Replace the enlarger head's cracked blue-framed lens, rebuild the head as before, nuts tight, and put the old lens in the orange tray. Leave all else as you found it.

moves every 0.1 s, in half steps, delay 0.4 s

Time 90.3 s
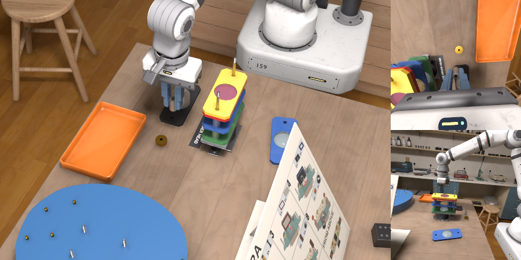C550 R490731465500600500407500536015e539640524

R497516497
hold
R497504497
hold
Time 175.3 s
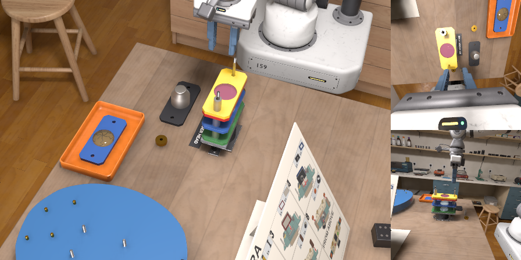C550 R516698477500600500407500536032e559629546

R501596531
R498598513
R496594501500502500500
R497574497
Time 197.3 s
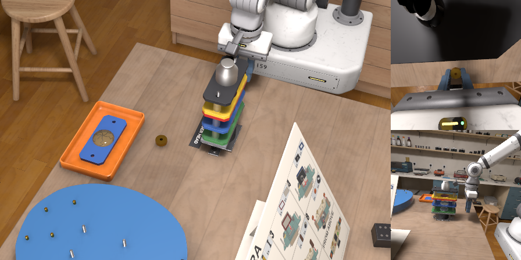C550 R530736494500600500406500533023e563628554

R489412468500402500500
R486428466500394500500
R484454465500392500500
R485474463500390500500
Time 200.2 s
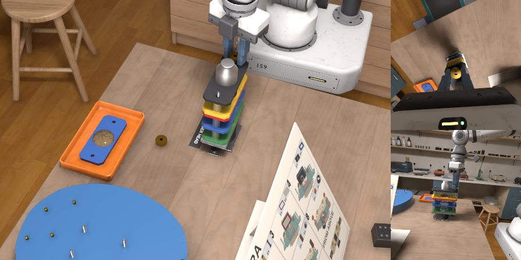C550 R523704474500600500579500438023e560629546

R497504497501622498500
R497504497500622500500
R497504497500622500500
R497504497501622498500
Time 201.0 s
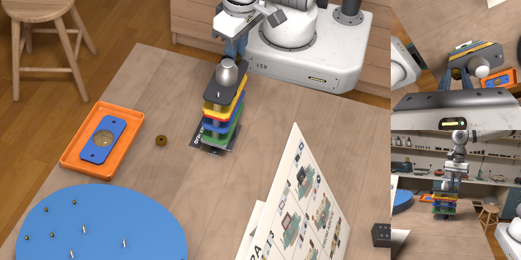C550 R523704474499600500429500429023e560629546

R497504497501622498500
R497504497499622498500
R497504497499622498500
R497504497499622498500
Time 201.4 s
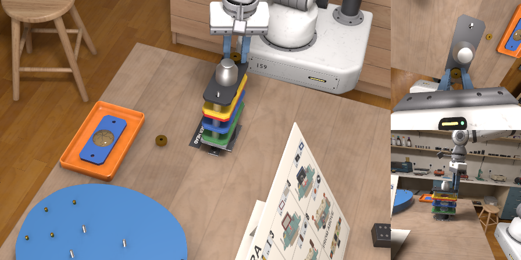C550 R523704474499600500401499511023e560629546

R497504497499622498500
R497504497499622498500
R497504497499622498500
R497504497499622498500
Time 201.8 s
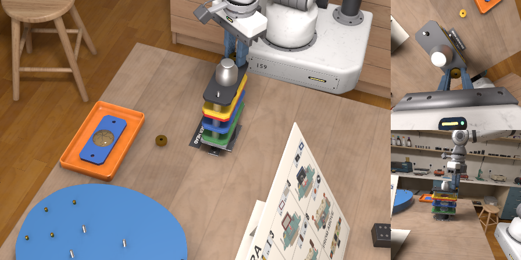C550 R523704474499600500447500585023e560629546

R497504497499622498500
R497504497499622498500
R497504497499622498500
R497504497501622498500
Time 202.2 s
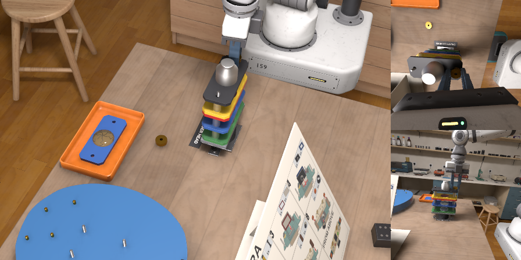C550 R523704474499600500533500594023e560629546

R497504497501612498500
R497502497500572500500
R497502497500528500500
hold
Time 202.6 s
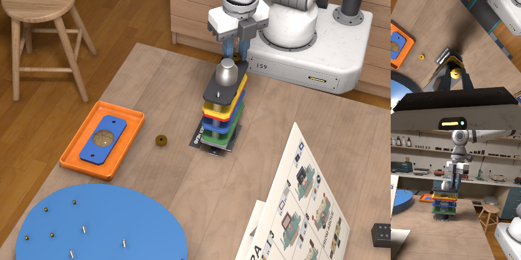C550 R523704474500600500590500543023e560629546

hold
hold
R497500497500500500510
hold
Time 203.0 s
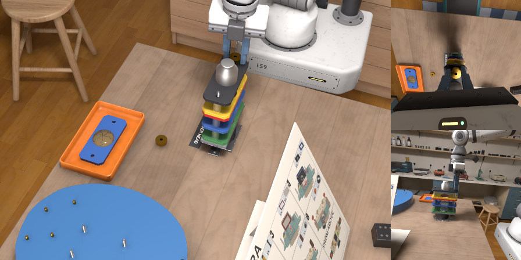C550 R523704474500600500598500480023e560629546

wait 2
R499500496500492500500
R499500496500454500500
R497500497500412500500
R497500497500390500500
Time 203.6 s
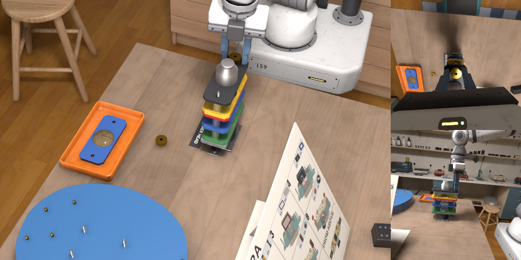C550 R523704474500600500598500479030e560629546

R497500497500386500500
R499500496500386500500
R499500496500386500500
R497500497500388500500
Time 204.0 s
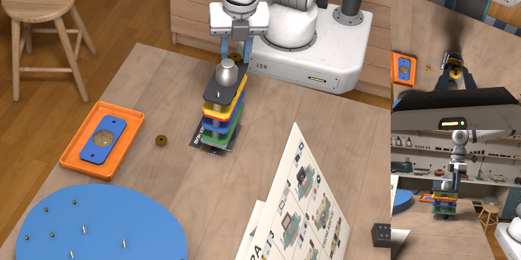C550 R523704474500600500599500513033e560629546

R497500497500388500500
R497500497500386500500
R499500496501386502500
R499500496501386502500
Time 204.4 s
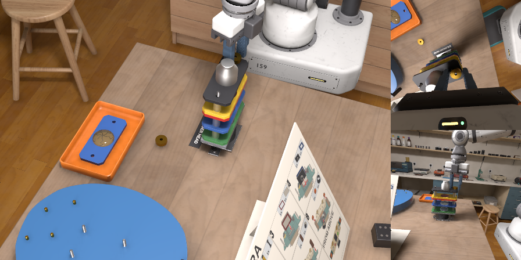C550 R523705474500600500564500577033e560629546

R499500498500386500500
R497500497500388500500
R497498497500388500500
R497498497500386500500
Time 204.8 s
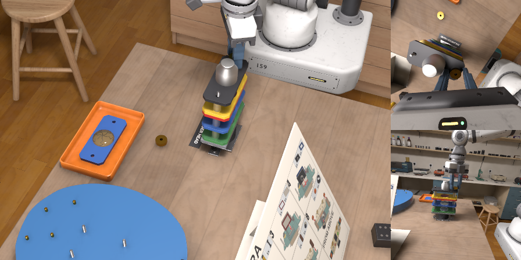C550 R523705474500600500475500597033e560629546

R497500497500386500500
R497500497500386500500
R499500496500386500500
R499500496500388500500
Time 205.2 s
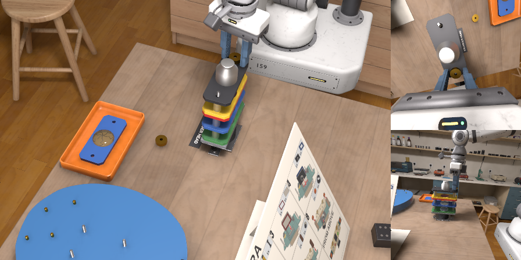C550 R523704474500600500411500546033e560629546

R499500496501388502500
R497500497501386502500
R497500497500386500500
R497500497500386500500
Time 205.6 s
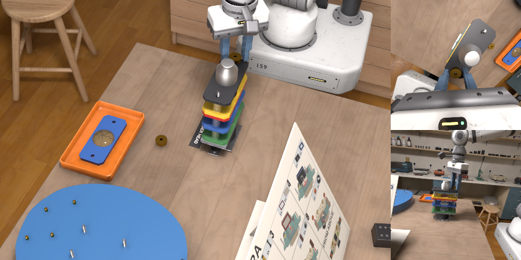C550 R523704474500600500404500473033e560629546

R497500497500388500500
R499500496500388500500
R499500496500394500467
R497500497500432500500
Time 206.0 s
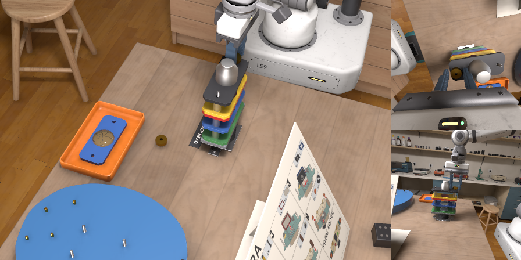C550 R523704474500600501466500406033e560629546

hold
hold
hold
R498500499500500500500
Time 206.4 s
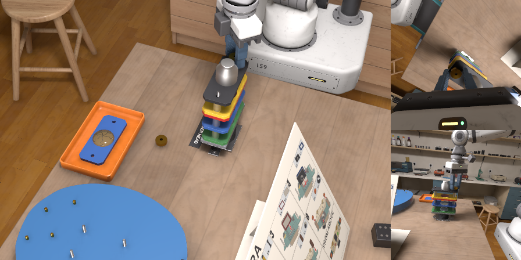C550 R523705474500600501537501407033e560629545

hold
hold
R498500499500548500500
R498500499500594500500
R498500499499614498500
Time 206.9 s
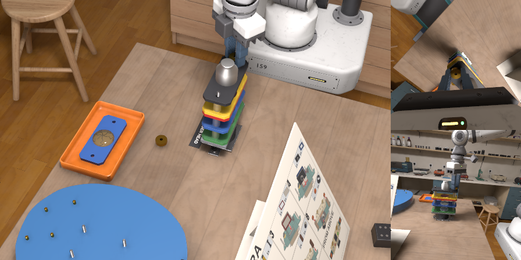C550 R523705474500600500555500416023e560629546

R498500499499616498500
R498500499500616500500
R498500499500616500500
R498500499500616500500
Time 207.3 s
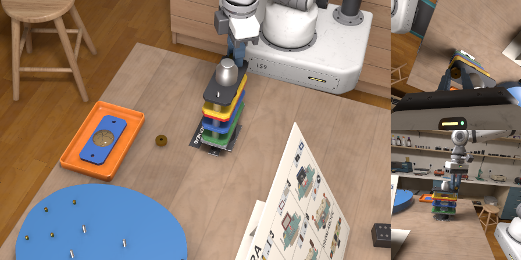C550 R523705474500600500515500401023e560629546

R498500499501616498500
R498500499501616498500
R498500499502614499500
R498500499502614499500
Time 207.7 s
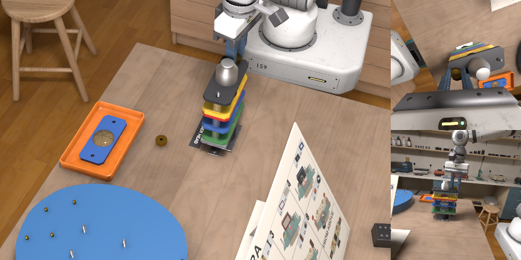C550 R523705474500600500444500417023e560629546

R498500499501616498500
R498500499499616498500
R498500499499616498500
R498500499501616498500
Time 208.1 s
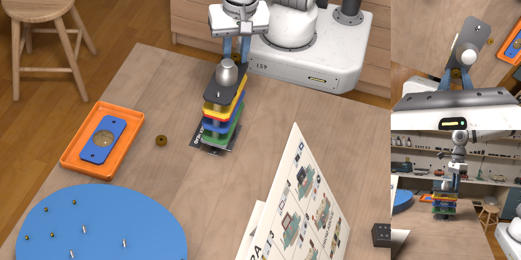C550 R523705474499600500400499497023e560629546

R498500499501614498500
R498500499499614498500
R498500499499616498500
R498500499499616498500
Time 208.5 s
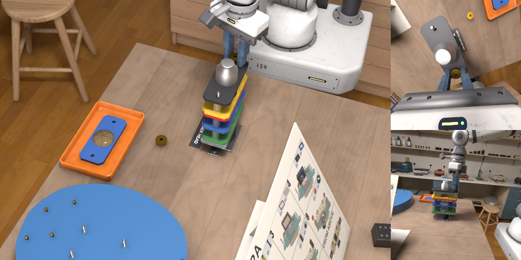C550 R523705474499600500425500566023e560629546

R498500499499616498500
R498500499500616500500
R498500499502616499500
R498500499501614498500
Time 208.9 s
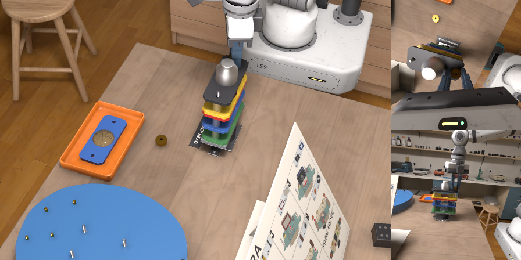C550 R523705474500600500499500600023e560629546

R498500499499614498500
R498500499502616499500
R498500499502608499510
R498500499500568500500
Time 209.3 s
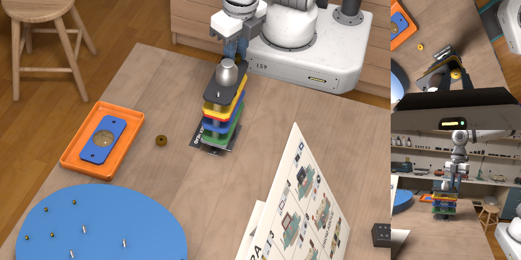C550 R523705474499600500574500567023e560629546

hold
R498500499501504498500
hold
R496500495500500500500
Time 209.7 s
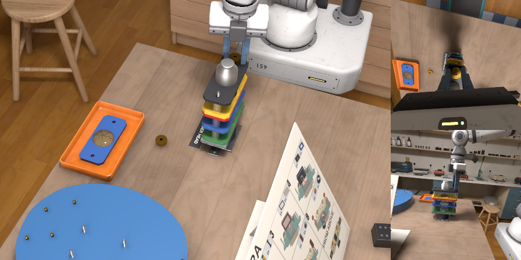C550 R523705474499600500599501484023e560629546

R499498496
hold
hold
R497500497500454500500
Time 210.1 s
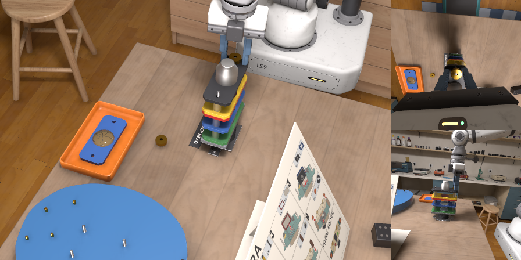C550 R523705474500600500598500480033e560629546

R497500497500406500500
R497500497500388500500
R497500497500388500500
R499500496500386500500
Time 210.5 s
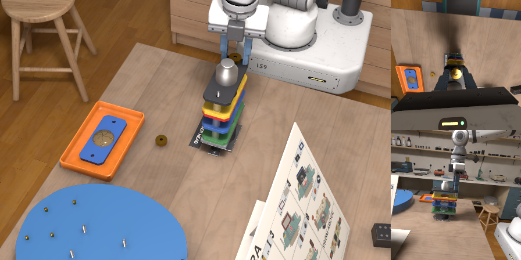C550 R523705474500600500599500483033e560629546

R499500496500386500500
R497500497500386500500
R497500497500386500500
R497500497500388500500
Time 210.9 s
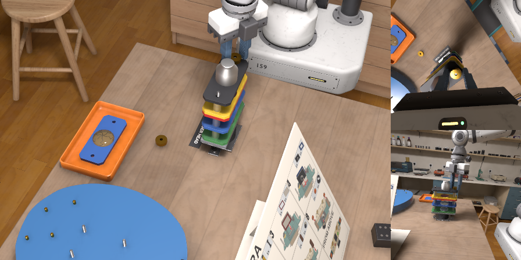C550 R523705474500600500579500561033e560629546

R499500496500388500500
R499500496500386500500
R499500496500386500500
R497500497500386500500
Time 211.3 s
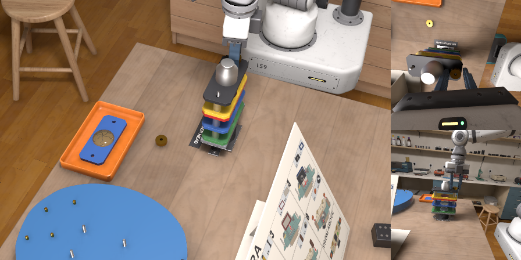C550 R523705474500600500506500600033e560629546

R497500497498386501500
R497498497498388501500
R497498497501388502500
R497500497501386502500
